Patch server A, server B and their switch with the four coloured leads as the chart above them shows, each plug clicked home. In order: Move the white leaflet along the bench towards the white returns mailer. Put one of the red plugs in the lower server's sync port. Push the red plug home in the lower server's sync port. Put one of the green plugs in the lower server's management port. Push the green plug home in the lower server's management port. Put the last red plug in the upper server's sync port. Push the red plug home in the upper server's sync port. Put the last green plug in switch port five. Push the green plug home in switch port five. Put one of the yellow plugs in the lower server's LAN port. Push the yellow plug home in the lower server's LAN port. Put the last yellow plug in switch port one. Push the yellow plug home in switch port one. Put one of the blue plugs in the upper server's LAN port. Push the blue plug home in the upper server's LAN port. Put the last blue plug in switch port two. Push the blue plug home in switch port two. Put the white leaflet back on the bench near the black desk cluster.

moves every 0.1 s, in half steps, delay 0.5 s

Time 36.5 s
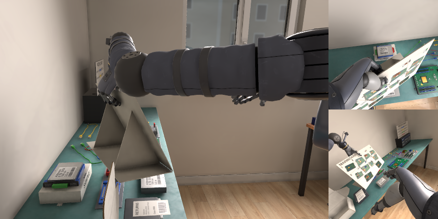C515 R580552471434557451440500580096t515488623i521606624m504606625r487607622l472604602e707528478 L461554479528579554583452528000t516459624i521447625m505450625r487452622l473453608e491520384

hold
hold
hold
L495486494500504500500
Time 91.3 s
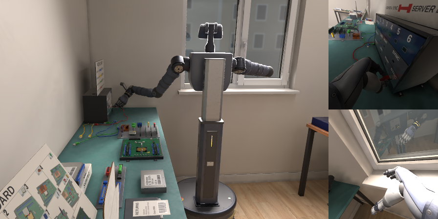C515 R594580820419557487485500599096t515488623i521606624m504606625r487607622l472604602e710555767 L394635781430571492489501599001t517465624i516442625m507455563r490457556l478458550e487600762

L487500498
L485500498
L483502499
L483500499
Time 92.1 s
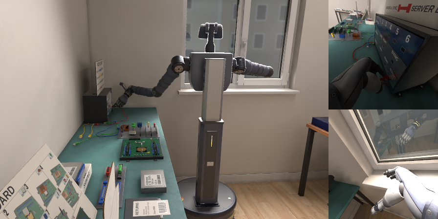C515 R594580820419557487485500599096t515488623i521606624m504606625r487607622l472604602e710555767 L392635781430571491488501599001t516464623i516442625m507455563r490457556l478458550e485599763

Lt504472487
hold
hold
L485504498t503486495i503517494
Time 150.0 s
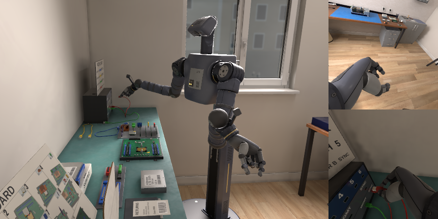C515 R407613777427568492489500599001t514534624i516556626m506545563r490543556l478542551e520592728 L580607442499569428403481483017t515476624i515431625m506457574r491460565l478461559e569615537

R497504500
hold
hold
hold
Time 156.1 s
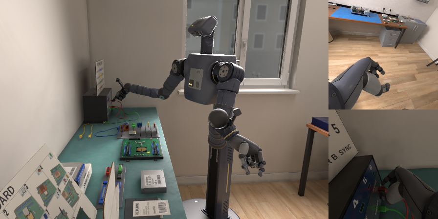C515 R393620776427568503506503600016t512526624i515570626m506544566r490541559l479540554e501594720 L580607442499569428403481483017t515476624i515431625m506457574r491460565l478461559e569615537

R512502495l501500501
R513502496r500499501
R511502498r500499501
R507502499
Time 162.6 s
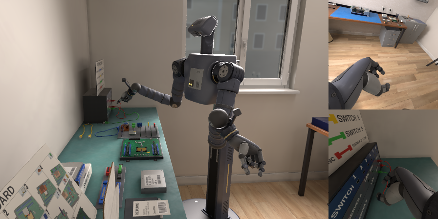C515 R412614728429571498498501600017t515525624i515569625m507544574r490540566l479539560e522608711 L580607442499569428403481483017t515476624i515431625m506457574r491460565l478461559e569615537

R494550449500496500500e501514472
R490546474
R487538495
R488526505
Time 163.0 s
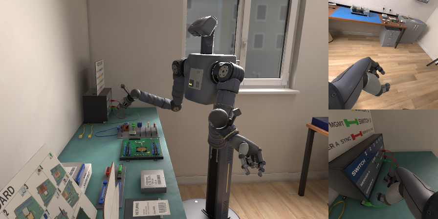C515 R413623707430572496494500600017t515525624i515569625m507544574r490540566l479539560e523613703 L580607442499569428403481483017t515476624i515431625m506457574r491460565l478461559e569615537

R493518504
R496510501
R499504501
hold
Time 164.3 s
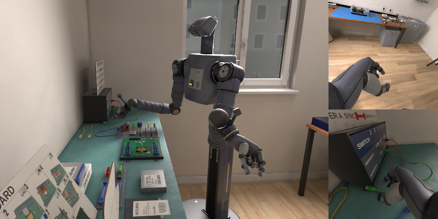C515 R409637699430572497496500600017t515525624i515569625m507544574r490540566l479539560e520617693 L580607442499569428403481483017t515476624i515431625m506457574r491460565l478461559e569615537

R468504483500528500500
R471508486501520499500
R479512492500512500500
R486514497500504500500
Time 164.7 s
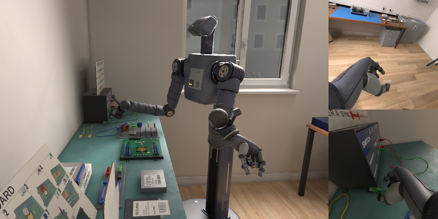C515 R403638697431572512518500598017t515525624i515569625m507544574r490540566l479539560e509618682 L580607442499569428403481483017t515476624i515431625m506457574r491460565l478461559e569615537

R494518500
R500518500
R503512497
R502506496
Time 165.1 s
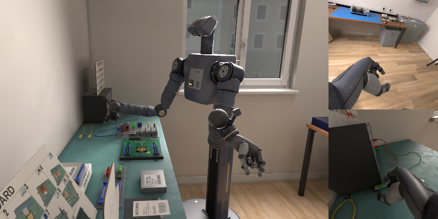C515 R395639693436572527539500592017t515525624i515569625m507544574r490540566l479539560e494614670 L580607442499569428403481483017t515476624i515431625m506457574r491460565l478461559e569615537

R502504493
R500504492
R500506492
R500506492i500500501
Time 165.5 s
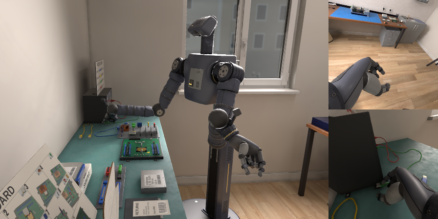C515 R394643693437572528540500592017t515525624i515569625m507544574r490540566l479539560e493614669 L580607442499569428403481483017t515476624i515431625m506457574r491460565l478461559e569615537

R500506492
R499506493
R500506494i499501500
R500504494
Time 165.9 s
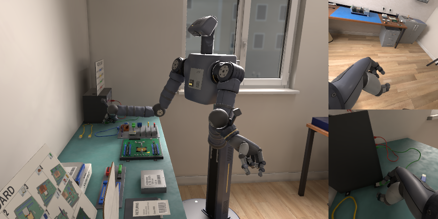C515 R394643692436572528540499592017t515525624i515569625m507544574r490540566l479539560e493614669 L580607442499569428403481483017t515476624i515431625m506457574r491460565l478461559e569615537

R502504493i499501500
R502502493
R502502493
R500500492
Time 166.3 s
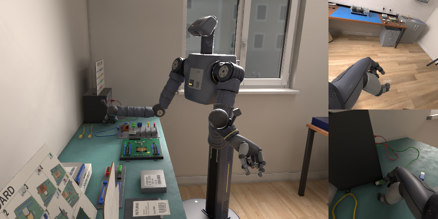C515 R394644690437572528540499592016t515525624i515568626m507544574r490540566l479539560e493614667 L580607442499569428403481483017t515476624i515431625m506457574r491460565l478461559e569615537

R500496492
R500492492
R500490494
R499490499
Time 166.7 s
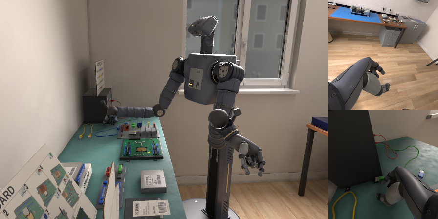C515 R394645689437572528540500592017t515525624i515569626m507544574r490540566l479539560e493614667 L580607442499569428403481483017t515476624i515431625m506457574r491460565l478461559e569615537

R499486501
R501480504
R500480508
R500484511
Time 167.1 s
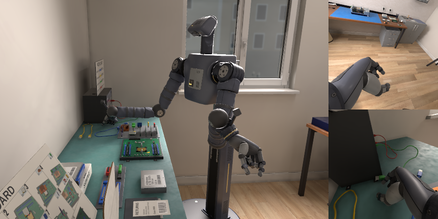C515 R395644687437572528540500592017t515525624i515569626m507544574r490540566l479539560e493614665 L580607442499569428403481483017t515476624i515431625m506457574r491460565l478461559e569615537

R498488510e497500514
R498494510e498500513
R500496508
R500496506
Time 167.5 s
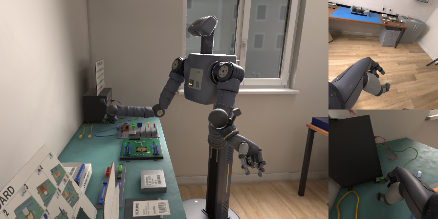C515 R395641687437572528540500592017t515525624i515569626m507544574r490540566l479539560e493614666 L580607442499569428403481483017t515476624i515431625m506457574r491460565l478461559e569615537

hold
L500500500
hold
hold
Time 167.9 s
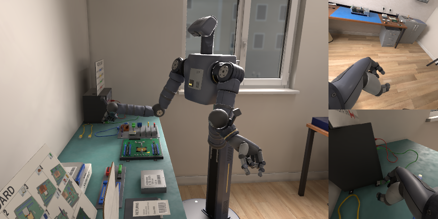C515 R394639689437572528540500592017t515525624i515569626m507544574r490540566l479539560e493614668 L580607442499569428403481483017t515476624i515431625m506457574r491460565l478461559e569615537

R505500506500494500500
R511502512500488500500
R516504521500482500500
R520504528499476501500
R524506532499470501500
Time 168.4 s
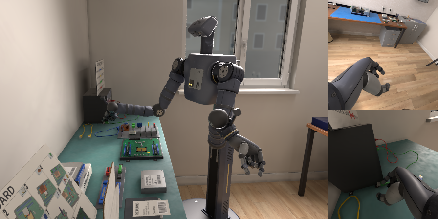C515 R394638690437572528540500592017t515525624i515569626m507544574r490540566l479539560e493614668 L580607442499569428403481483017t515476624i515431625m506457574r491460565l478461559e569615537

R525508534500466500500
R520516528500472500500
R515522519500482500500
R507524510500492500500
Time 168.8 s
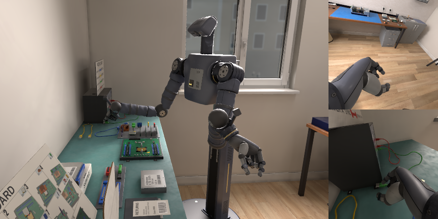C515 R397639693433572519527500596017t515525624i515569626m507544574r490540566l479539560e500617675 L580607442499569428403481483017t515476624i515431625m506457574r491460565l478461559e568615537

R500522503e505498509
R497518500
R499510501
R500504500
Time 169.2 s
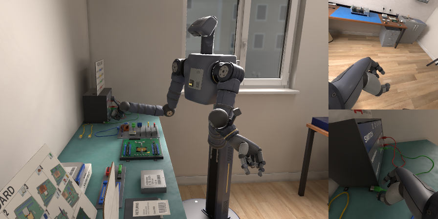C515 R402642699431572505508500600017t515525624i515569626m507544574r490540566l479539560e512618686 L580607442499569428403481483017t515476624i515431625m506457574r491460565l478461559e568615537

R500504500
hold
Ri501500500
R500502500
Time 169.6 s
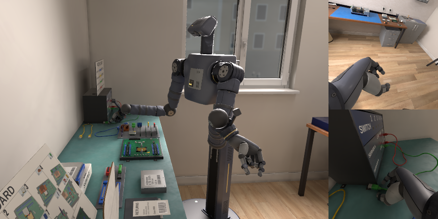C515 R401646699431572504507500600017t515525624i515569626m507544574r490540566l479539560e512618687 L580607442499569428403481483017t515476624i515431625m506457574r491460565l478461559e568615537

hold
Rt500504500i500494500
Rt500505500
Ri500494500
Rt499505500i500493500
Rt499504500i500492499
Rt499504500i500492499
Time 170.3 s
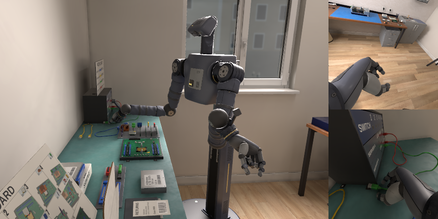C515 R402646699431572505507500600017t516525624i516569626m507544574r490540566l479539560e512618686 L580607442499569428403481483017t515476624i515431625m506457574r491460565l478461559e569615537

Rt500505500i501492500
Rt499505500
Rt499506500i501493499
Rt499506500i501492498
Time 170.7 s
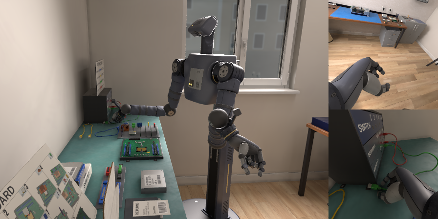C515 R402646699431572505507500600009t516530624i516564626m507544574r490540566l479539560e512618686 L580607442499569428403481483017t515476624i515431625m506457574r491460565l478461559e569615537

Rt499507499
Rt499508499
Rt499509499
Rt499509499
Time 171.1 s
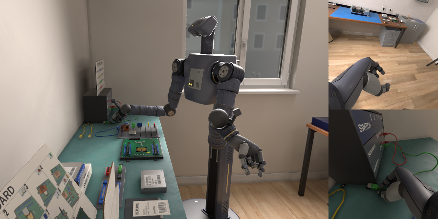C515 R402646699431572504507500600000t516535625i516554626m507544574r490540566l479539560e512618686 L580607442499569428403481483017t515476624i515431625m506457574r491460565l478461559e569615537

Rt499509498
Rt500510496i501494498l500500499
Rt500516494i502488495m500500497r500500497l500500497
Rt501521491i504482492
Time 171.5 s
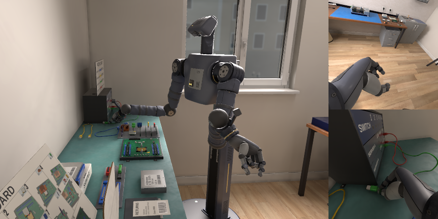C515 R402646699431572504507500600000t516537626i517550625m507544574r490540566l479539560e512618686 L580607442499569428403481483017t515476624i515431625m506457574r491460565l478461559e569615537

Rm500500497r500500497
Rm500500497r500500497l501501498
Rm500500497r500500497l501501498
Rm500500497l501501498
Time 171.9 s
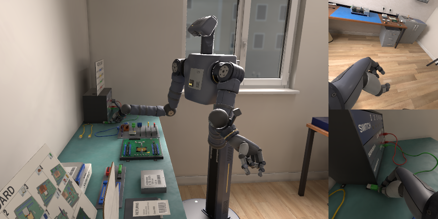C515 R402646699431572504507500600000t516540626i517551625m507544574r490540566l479539560e512618686 L580607442499569428403481483017t515476624i515431625m506457574r491460565l478461559e569615537

Rm500500497r500500497l500500498
Rm500500497l500500498
Rm500500497r500501497l500500498
Rm500500497l500501498
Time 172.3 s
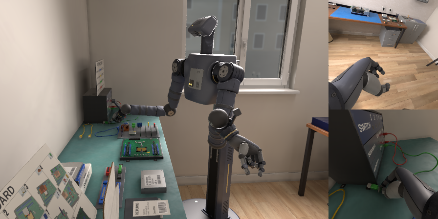C515 R402646699431572504507500600000t516541625i517550625m507544568r490540561l479540555e512618686 L580607442499569428403481483017t515476624i515431625m506457574r491460565l478461559e569615537

R500498500m500501498
R500494500m500501498r499501499
R500490500t500518493i503485494l500501499
R499484501t500512495i502490496r500501499
R494482500t500511496i502492497r500502499
R490484498i502490496
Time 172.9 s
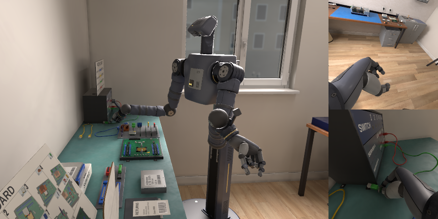C515 R402646699431572505507500600000t516541625i517550625m507544564r490540557l479541552e512618686 L580607442499569428403481483017t515476624i515431625m506457574r491460565l478461559e569615537

R486490499t501513496i502488496
R483496502t501515495i502486495
R482500501t501516494i502485494
R486502499t501514495i501487495
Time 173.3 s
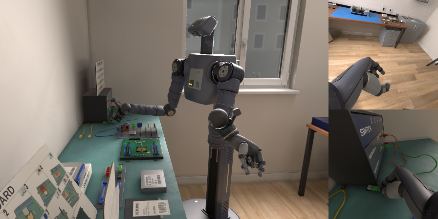C515 R401643699431572505507500600000t515541625i517551625m507545563r490542556l478542551e511617686 L580607442499569428403481483017t515476624i515431625m506457574r491460565l478461559e568615537

R493506501t500502499i498501500m500499504r500499503l501499503
R497508500t500503499m500499507r500498506l501498505
R500506500t500503499i499503501m500499508r500498507l501498506
R500504500m500500506r500499506l500498505
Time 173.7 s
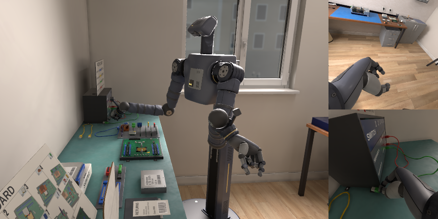C515 R398642699431572505507500600000t515541625i519550625m507545563r490543556l478542551e508617686 L580607442499569428403481483017t515476624i515431625m506457574r491460565l478461559e569615537

Rm499500504
Rt500507498i500498499
Rt501513496i502492497m499500500r500500499l500500499
Rt502520492i503484493m500500497r500500497l501500497
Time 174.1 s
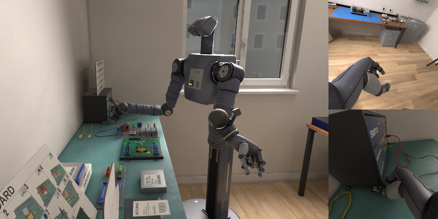C515 R397643699431572505507500600000t515538625i517550625m507544569r490541561l479540556e507617685 L580607442499569428403481483017t515476624i515431625m506457574r491460565l478461559e569615537

R500502503t502521492i503484493
Rt502521492i503483493m501500497r500500497l501501497
Rm501500497r500500497
R499504501i503484493m500500497l501501498
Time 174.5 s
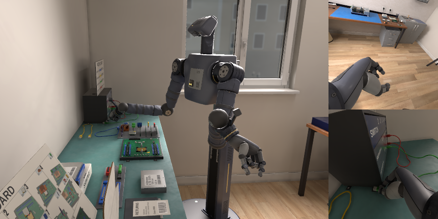C515 R397643699431572505507500600000t515539625i517550625m506544573r490540565l478539559e507617685 L580607442499569428403481483017t515476624i515431625m506457574r491460565l478461559e569615537

R500506500t501503499i500501500m500500497r500501498l500501498
R500506497m500500501r500501501l500500501
R500508497t502519493i502485494
Rt502522492i503482493m500501500r499501499l500501500
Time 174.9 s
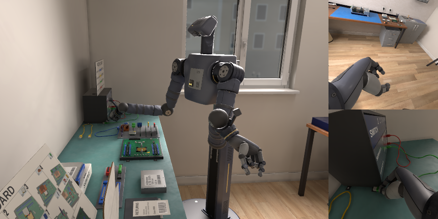C515 R397643699431572505507500600000t514541625i517550625m506544569r490540561l479540555e507617685 L580607442499569428403481483017t515476624i515431625m506457574r491460565l478461559e569615537

Rm500500497l500501498
Rt500501500i495501500m500500498
Rm500499502r500499502l501499502
Rm500500505r500499505l501498504
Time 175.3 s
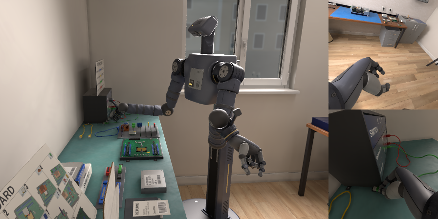C515 R397644699431572505507500600000t515541625i519551625m507544568r490541560l479540555e507617685 L580607442499569428403481483017t515476624i515431625m506457574r491460565l478461559e569615537

R503508500t502513496i501490497r500499504
R507508499t502516494i502487495m500501500r500501500l501500500
R514508498t502517494m500500497r500501497l500501498
R520508495t503517494i503486495
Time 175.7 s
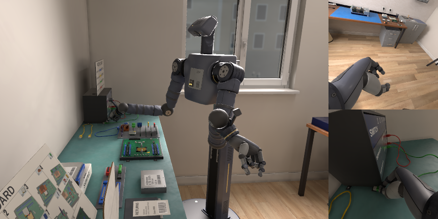C515 R397643699430572505507500600000t514540625i517550625m507544566r490542558l478541553e507617685 L580607442499569428403481483017t515476624i515431625m506457574r491460565l478461559e569615537

R524510494t503514495i502489495m500500497r500501497l500500498e521504508
R526506495t502507498i499496498m500500499r500500499l500500499
R526500495t502501500i495503501m500500502r500499502l500500501
R527500494m500500505r500499504l501499503
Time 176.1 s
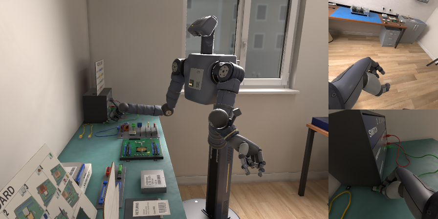C515 R398643698430571505507500600000t513541625i517550625m507544569r490541561l479540556e509617685 L580607442499569428403481483017t515476624i515431625m506457574r491460565l478461559e569615537

R524498494m500500506r500499505l501499504
R520500495t503510497i501494498
R513500496t503513496i501490497m499500500r500500501l500501500
R509502498t503510497i501493498m500500497r500500497l500500497
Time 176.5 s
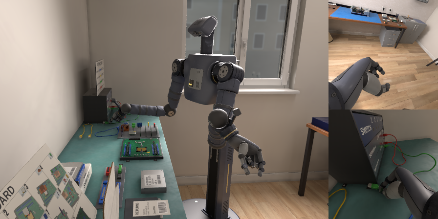C515 R403645698431572505507500600000t512540625i518548625m507544566r490542559l478540554e512618686 L580607442499569428403481483017t515476624i515431625m506457574r491460565l478461559e568615537

R504500499t503505499i500498500l500500498
Rt503504499m500500499r500500499
Ri501499500m500500501r500500501l500500501
Rt503505498i501496499
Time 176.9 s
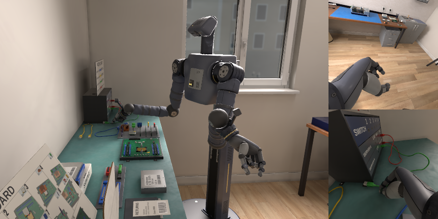C515 R408645696431572505507500600000t512541625i517550625m507544572r490540564l479539558e517619686 L580607442499569428403481483017t515476624i515431625m506457574r491460565l478461559e568615537

R500500500t503505498m500500499r500501500
Ri501496498m500500499l501500500
hold
Rt502504498i500498499
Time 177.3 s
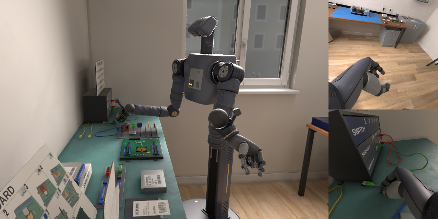C515 R409645696431572505507500600000t512541625i517552626m506544570r490540562l478539556e518619686 L580607442499569428403481483017t515476624i515431625m506457574r491460565l478461559e568615537

Rt502501500i499503501m500500502r500499501l500500501
Rt502502499m500500503r500499502l500500502
Rt502503499i500502500m500500503r500499503
Rt502507498i501496499m500500501r500500501l500500501
